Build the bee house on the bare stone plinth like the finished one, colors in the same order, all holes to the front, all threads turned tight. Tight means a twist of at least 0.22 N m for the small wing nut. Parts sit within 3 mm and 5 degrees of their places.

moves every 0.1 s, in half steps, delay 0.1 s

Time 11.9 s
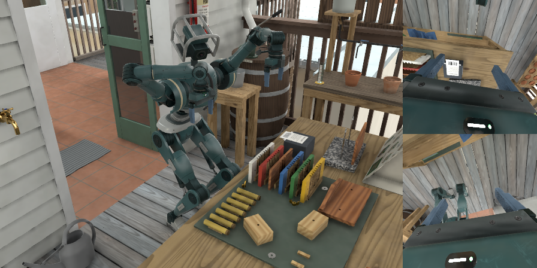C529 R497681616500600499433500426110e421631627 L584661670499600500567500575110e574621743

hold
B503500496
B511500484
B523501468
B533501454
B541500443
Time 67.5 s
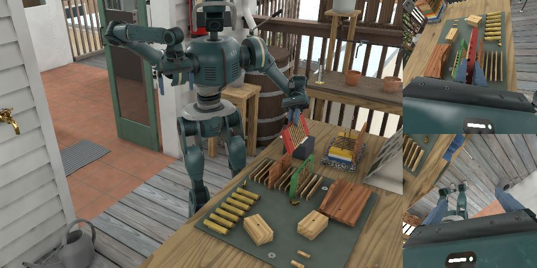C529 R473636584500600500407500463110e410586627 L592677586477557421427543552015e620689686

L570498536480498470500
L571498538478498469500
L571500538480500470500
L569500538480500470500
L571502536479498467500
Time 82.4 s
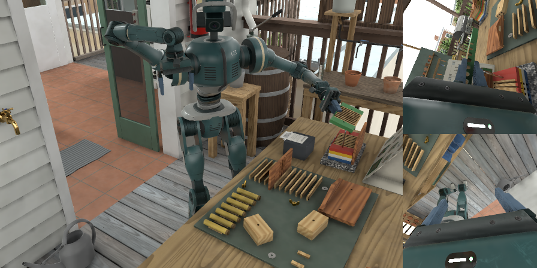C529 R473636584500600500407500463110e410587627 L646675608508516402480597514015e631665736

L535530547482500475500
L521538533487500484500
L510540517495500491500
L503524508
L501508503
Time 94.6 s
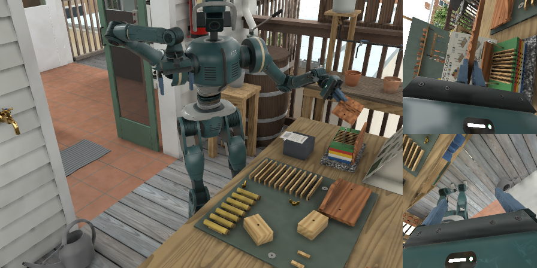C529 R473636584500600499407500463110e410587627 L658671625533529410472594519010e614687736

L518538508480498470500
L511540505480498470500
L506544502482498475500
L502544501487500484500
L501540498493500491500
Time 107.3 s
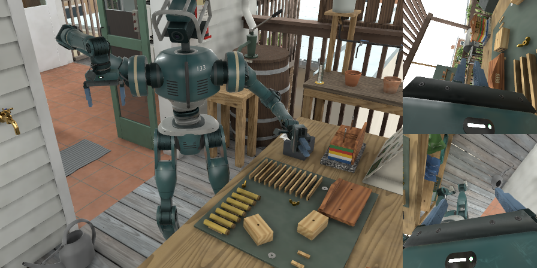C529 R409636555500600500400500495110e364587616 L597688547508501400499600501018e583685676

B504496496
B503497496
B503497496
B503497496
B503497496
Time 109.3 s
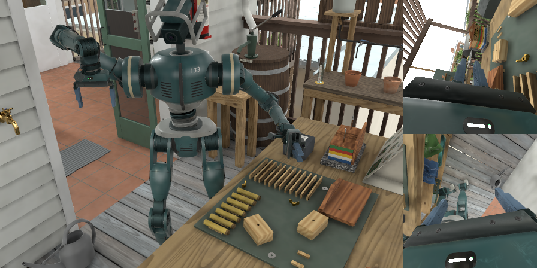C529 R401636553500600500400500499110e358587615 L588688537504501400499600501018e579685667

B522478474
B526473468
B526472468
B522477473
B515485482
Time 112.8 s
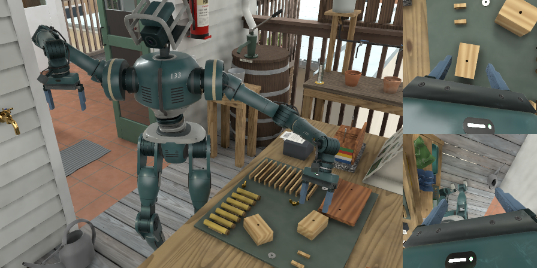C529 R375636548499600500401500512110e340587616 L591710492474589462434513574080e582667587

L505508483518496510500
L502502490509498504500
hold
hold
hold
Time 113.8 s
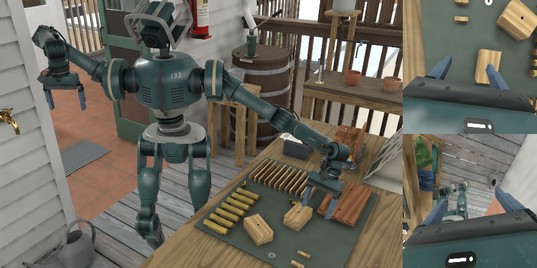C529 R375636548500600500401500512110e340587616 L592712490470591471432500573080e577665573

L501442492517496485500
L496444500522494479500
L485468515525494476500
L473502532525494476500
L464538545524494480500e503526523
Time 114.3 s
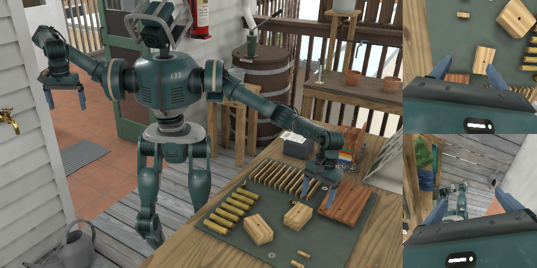C529 R375636548500600500401500512110e340587616 L590700490487598487428499570080e576659568

L459562552521494481500
L466572540514496486500
L480574526509498493500
L491564511
L497554503
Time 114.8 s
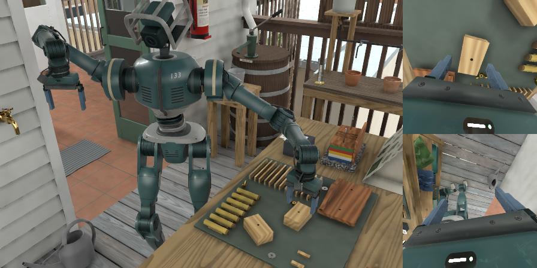C529 R375636548500600500401500512110e340586616 L582717501500600501426499567080e577666574

L500546500
L501542498
L500530500
hold
hold
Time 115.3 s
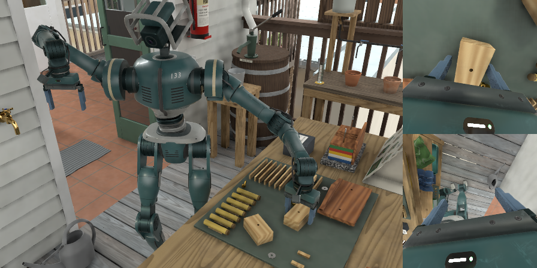C529 R375636548500600500401500512110e340587616 L582728501500600501426499567080e575669575

L500498500500500500460
L501500498500500500460
L501500498500500500460
L500500500500500500460
L500500500500500500460
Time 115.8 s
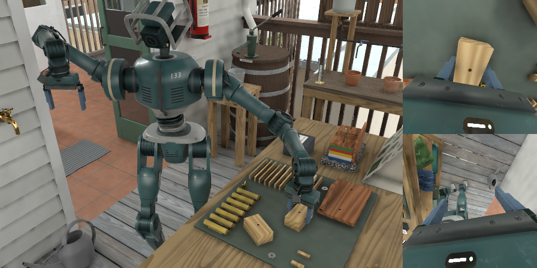C529 R375636548500600500401500512110e340587616 L582727501500600501426499567059e575669574

L500500500500500500490
L500500500500500500490
L500500500500500500490
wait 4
L500476500
L500448500
L500422500
L499410502
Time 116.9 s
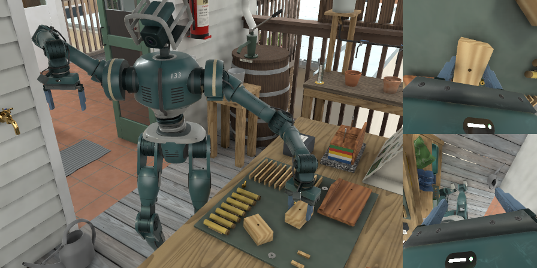C529 R375636548500600500401500512110e340587616 L582722501500600501426499567059e576667575

L500416500
L500438500e502486494
L500466500
hold
hold
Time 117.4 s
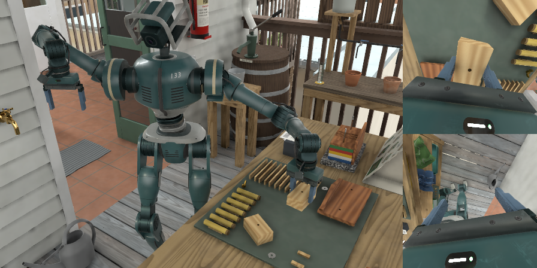C529 R375636548499600500401500512110e340586616 L582704501500600501426499567059e578662574

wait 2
B500500501
B501500503
B502499506
B502498509
B503498511
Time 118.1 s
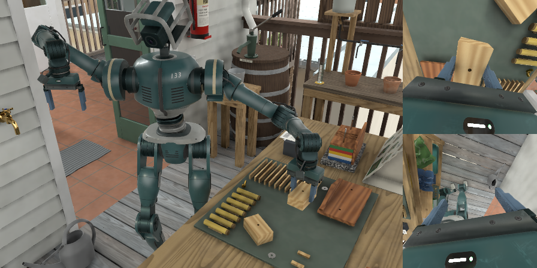C529 R376636547500600500401500511110e340586614 L583704501500600501425499566059e579662574

B504498512
B504497513
B504497515
B505497516
B505497517
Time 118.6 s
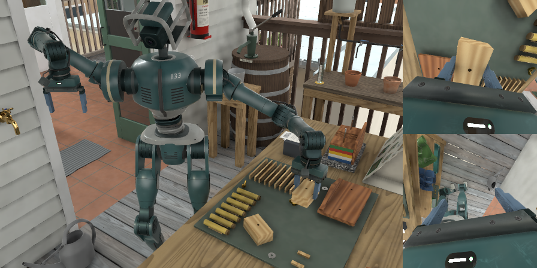C529 R378636541500600500400500506110e339586607 L587704506500600501422499562059e579662578

B505496517
B505496517
B505497517
B505497516
B505497514
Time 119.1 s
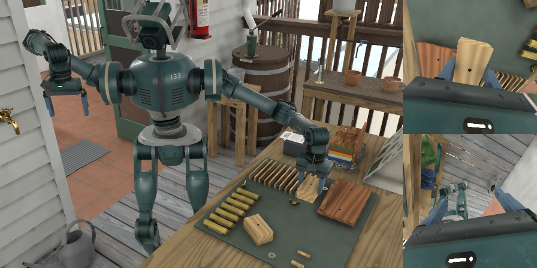C529 R382636534500600500400500499110e339586596 L593704512500600501418499557059e580662584

B504497512
B503498511
B502498510
B502499508
B502499505
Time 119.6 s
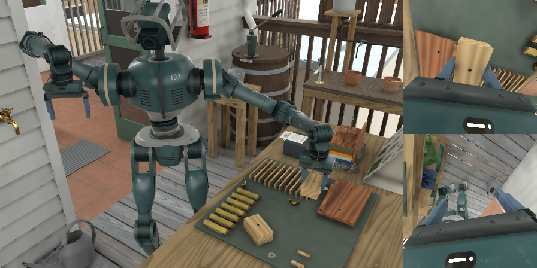C529 R385636528500600500400500495110e339586589 L597704516499600501415499553059e581662587

hold
hold
B500500502
B501499505
B502498507
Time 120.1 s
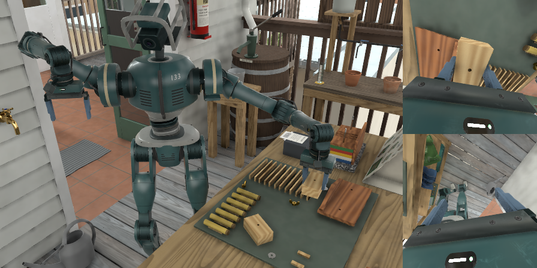C529 R385636527500600500400500494110e339586587 L597704517500600501415499553059e581662588

B503498509
B504498511
B504498513
B504497514
B504497515
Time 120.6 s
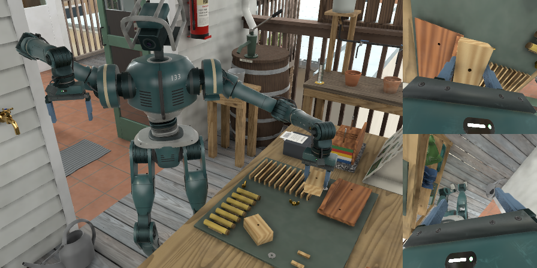C529 R388636523500600500400500490110e339586581 L600704521499600501413499549059e581662591

B505497516
B505497517
B505496517
B505496517
B505497517
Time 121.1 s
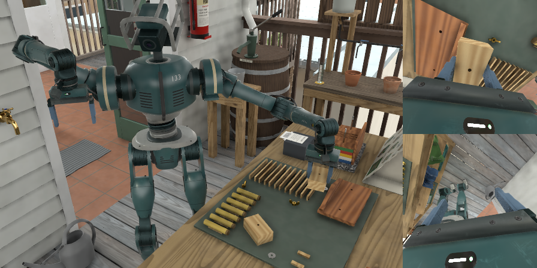C529 R393636516500600500401500484110e340586572 L605704527499600501410499544059e581662596

B505497516
B505497515
B504497514
B504498513
B503498511
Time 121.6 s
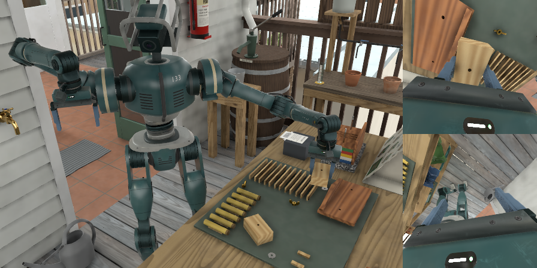C529 R397636510500600500402500478110e342586562 L608704534499600501408499539059e580662601

B503498509
B502498507
B501499505
hold
hold
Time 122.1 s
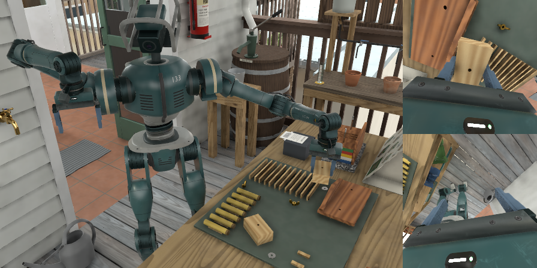C529 R400636507500600500403500475110e343586557 L610704537499600501407499536059e580662604

hold
hold
L511492515500490500500
L523484533500480500500
L532478548500472500500
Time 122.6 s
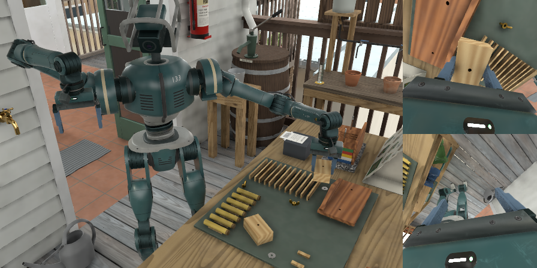C529 R400636507500600500403500475110e343586557 L612703539499600501405499531059e580662605

L536474554500466500500
L539472557500462500500
L539474557500462500500
L541474558500464500500
L539472557500464500500
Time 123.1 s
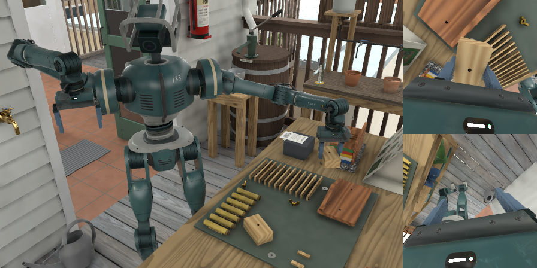C529 R400636507500600499403500475110e343586557 L622697554499600501400499498059e583655616

L539472557500464500500
L540474560501464498500e503468534
L540474560501464498500
L540472560500462500500
L539472557500462500500
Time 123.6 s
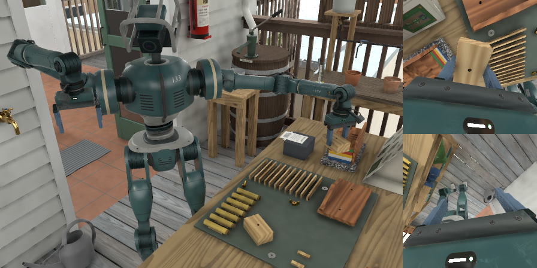C529 R400636507500600500403500475110e343587557 L633689570500600500406500465059e584646625

L539472557500464500500
L539472557500464500500
L538474559502462501500
L540474560503462499500
L541472558501464498500
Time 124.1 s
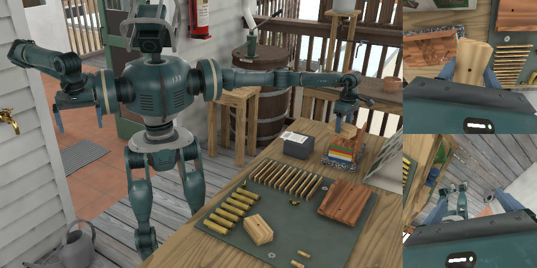C529 R400636507500600499403500475110e343587557 L644682586499600500425499434059e584641629

L538474555500466500500
L535480551500468500500
L526500537501476498500
L515520521501486498500
L507518509
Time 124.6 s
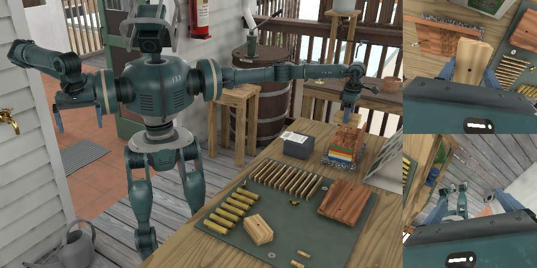C529 R400636507500600499403500475110e343587557 L652679598500600500445500416059e584634629

L503506503500498500500
hold
hold
hold
L500504500
L500508500
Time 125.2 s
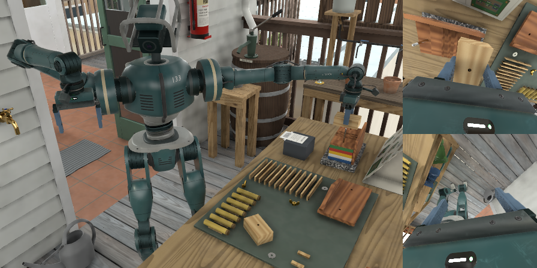C529 R400636507500600499403500475110e343587557 L653680599500600500447500415059e584635629

L500512500
L500512500
L500512500
L501510498
L500510500
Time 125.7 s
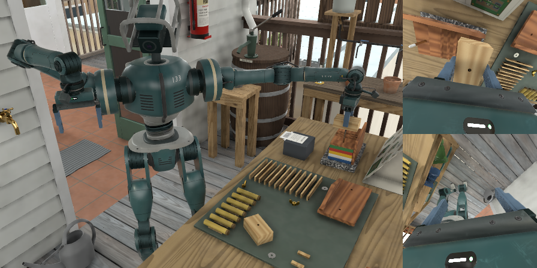C529 R400636507500600499403500475110e343587557 L653683599500600500447500415059e584636629

Re500498500 L500510500499498502500e500488500
L500512500
L500508500500500500500
L501510498
L501510498
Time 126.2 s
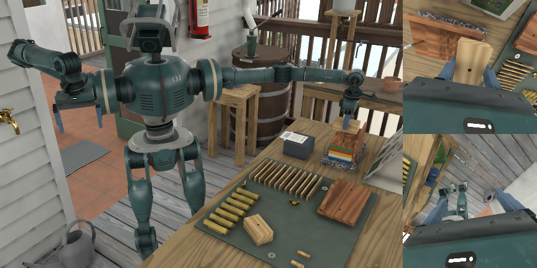C529 R400636507500600499403500475110e343586557 L653686599499600500448500415059e584635629

L500508500
L499508502
L500510500
L499508497
hold
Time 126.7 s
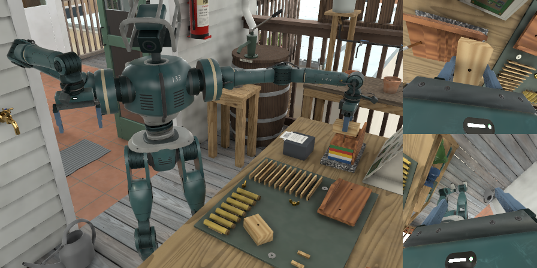C529 R400636507500600499403500475110e343586557 L653689599499600500447499415059e584636629

hold
L501502498e500476494
L502502501e500470494
L501502503e499488497
Re502498501 L499502502e498498504
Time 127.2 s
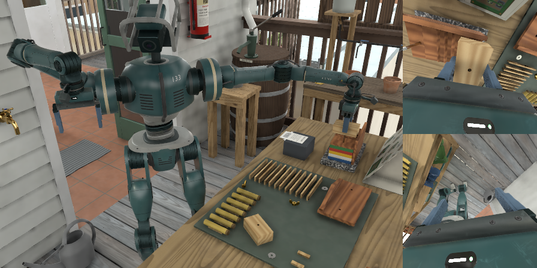C529 R400636507500600499403500475110e343586557 L653690599500600500447500415059e585632628

Re504498502 L497502501e498494506
L496502498e498498506
Re499500502 L498504499e498510504
L501506498e500512500
Le502508501
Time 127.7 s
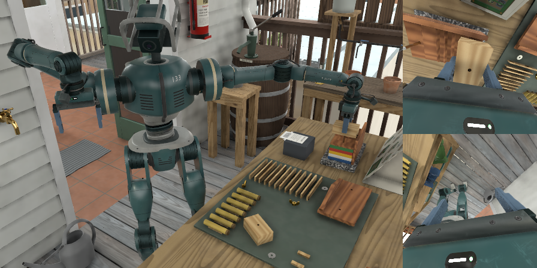C529 R400636507500600499403500475110e343586558 L653691599499600500447500415059e584632629

L500498500
hold
L500498500
L500512500
L500530500
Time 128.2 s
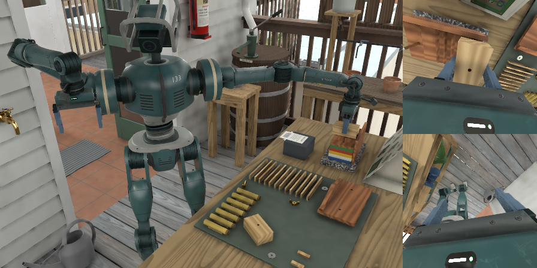C529 R400636507500600499403500475110e343586558 L653691599500600500447500415059e584633629

L500540500
L500542500
L500534500
L500526500500500500516
L500514500
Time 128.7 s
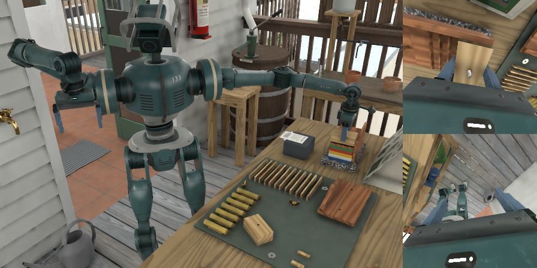C529 R400636507500600499403500475110e343586558 L653701599499600500447500415059e584639628

hold
L500500500
hold
hold
L500474500e502470505
L500446500e501450509
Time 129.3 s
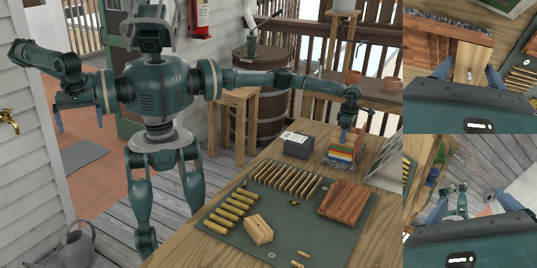C529 R400636507500600499403500475110e343586558 L653702599499600500447499415075e584641628

Re502498501 L496422494e498432504
Re499506497 L489418485500500500500e497432503
L484434476
L481458473
L486482481
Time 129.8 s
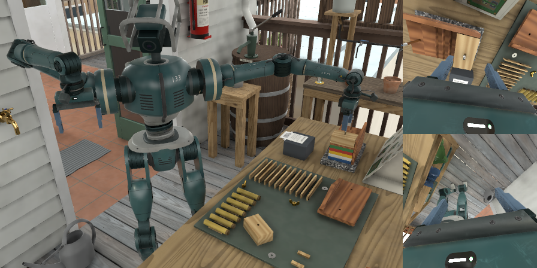C529 R400636507500600499403500475110e343586557 L651684595500600500447500415075e584625629

hold
hold
hold
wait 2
B501500498
B502501494
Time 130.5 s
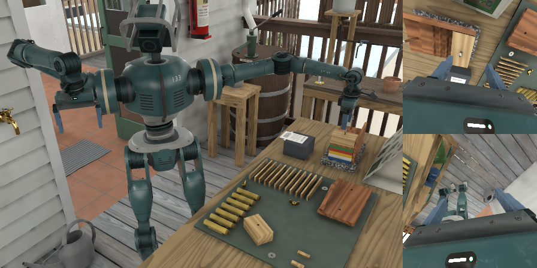C529 R400636507500600499403500475110e343586557 L650682594500600500447500415075e584624630

B503502490
L500500500 B504502487
B504502485
B504502485
B504502487
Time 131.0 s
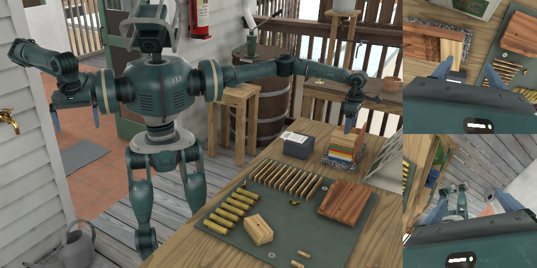C529 R397636508500600500402500479110e342586560 L650682583500600500444500417075e585624623

B504502490
B502501494
hold
hold
hold
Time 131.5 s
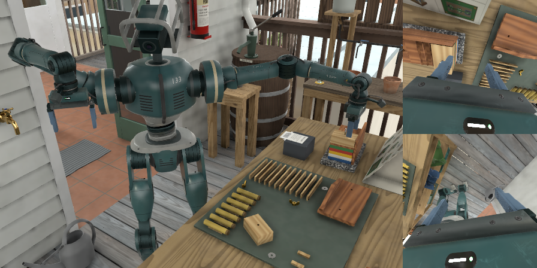C529 R395636508500600499402500482110e342586562 L650682577500600500442500419075e587624617

hold
L479506478498504499506
L454512459495506496500
L436516445493508495500
L425520436493510495500
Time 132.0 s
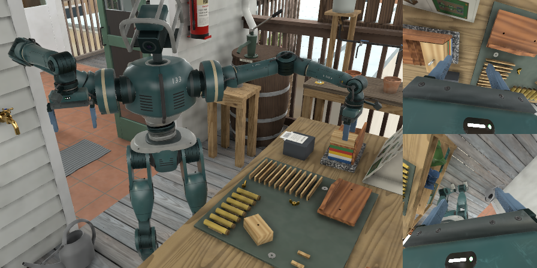C529 R395636508500600499402500482110e342586562 L644684572502600498439500421081e586621620

L421522430492512494500
L421522430492512494500
L419520429492512494500
L419522429492512494500
L418522427492512494500
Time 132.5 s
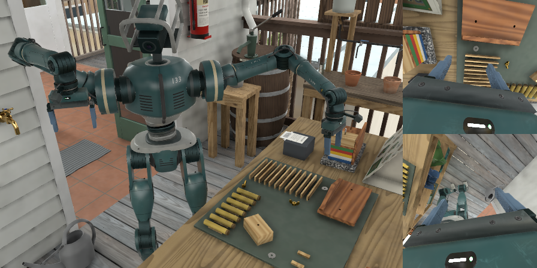C529 R395636508500600499402500482110e342586562 L622690553507599491431498428081e584615622

L420522427492512494500
L424522429492512494500
L422522428493512495500
L421522430493512495500e513638475
L423522431492510494500
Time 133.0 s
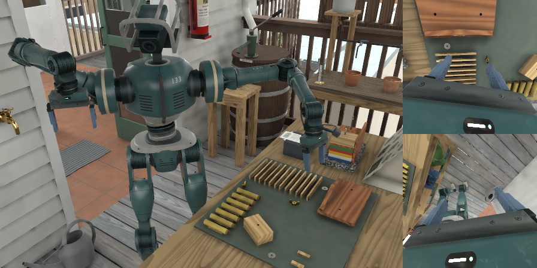C529 R395636508500600499402500482110e342586562 L600696534511598483423498436081e587627618

L422520426490512494500
L420522427492512494500
L420520427492512494500
L421520430492512494500
L419522429492512492500
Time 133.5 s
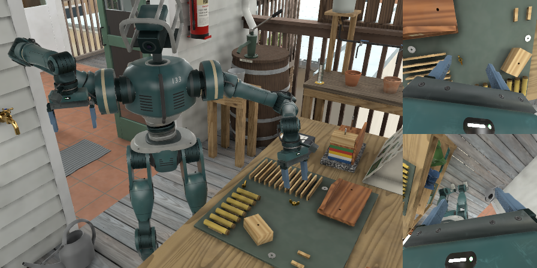C529 R395636508500600499402500482110e342586562 L579702515514596474416497445081e584660604

L419522429492512492500
L420522427492512494500
L419522429493512495500
L421520430493510495500
L426520434492510494500
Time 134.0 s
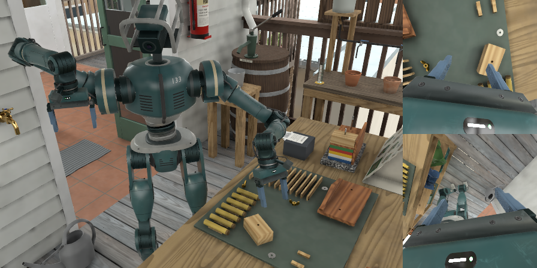C529 R395636508500600499402499482110e342586562 L557708496516593467411499455081e574673584

L438516446493510495500
L453512461494508498500
L476506479
hold
L500500500
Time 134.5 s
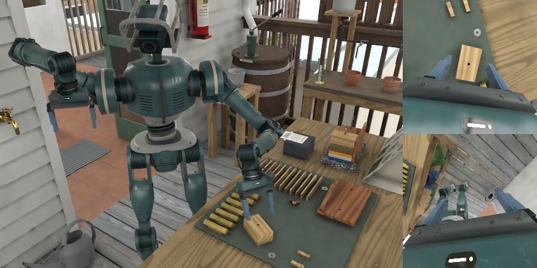C529 R395636508500600499402500482110e342586562 L544711485516591461408500461081e565678573

hold
L500504500
L497526503
L495548507
L495554507
L497550503
